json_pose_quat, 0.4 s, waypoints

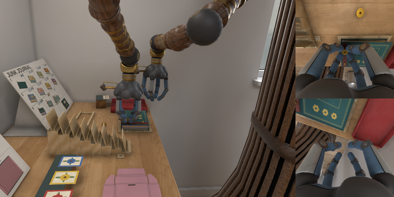R 451 -256 109, 0 0 -100, -14 -99 0, 36, tips 0 -28 179, 27 0 179, 0 28 179, -28 0 179. L 535 -35 60, 0 0 -100, 88 -47 0, 18, tips 0 19 178, 19 0 178, 0 -18 178, -18 1 178. Base. Camera 318 795 434, 15 -94 -30, -98 -18 6
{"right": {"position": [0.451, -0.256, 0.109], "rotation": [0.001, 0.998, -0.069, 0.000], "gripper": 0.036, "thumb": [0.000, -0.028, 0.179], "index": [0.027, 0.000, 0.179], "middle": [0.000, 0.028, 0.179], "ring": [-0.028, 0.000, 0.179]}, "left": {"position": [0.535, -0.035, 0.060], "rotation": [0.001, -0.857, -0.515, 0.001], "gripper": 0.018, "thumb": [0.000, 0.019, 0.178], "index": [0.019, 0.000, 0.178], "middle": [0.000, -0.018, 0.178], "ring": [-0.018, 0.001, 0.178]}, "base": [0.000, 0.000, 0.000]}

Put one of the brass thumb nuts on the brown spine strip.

{"right": {"thumb": [0.000, -0.027, 0.179]}, "left": {"position": [0.535, -0.035, 0.061], "rotation": [0.000, -0.857, -0.515, 0.000], "gripper": 0.028, "thumb": [0.000, 0.025, 0.178], "index": [0.025, 0.000, 0.178], "middle": [0.000, -0.025, 0.178], "ring": [-0.025, 0.000, 0.178]}}
